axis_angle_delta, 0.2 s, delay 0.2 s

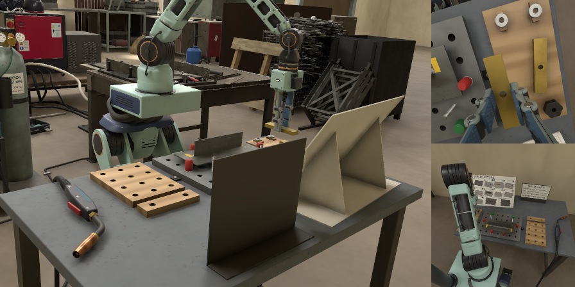R 464 213 111, 0 0 -100, 1 100 0, 27. Base. Camera 1360 -931 488, -69 65 -31, 67 74 7

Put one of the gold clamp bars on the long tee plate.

position: 0.9 -9.2 2.6; rotation: -0.53 0.83 -0.17 0.2; gripper: 0.0
base: 0.0 0.0 0.0
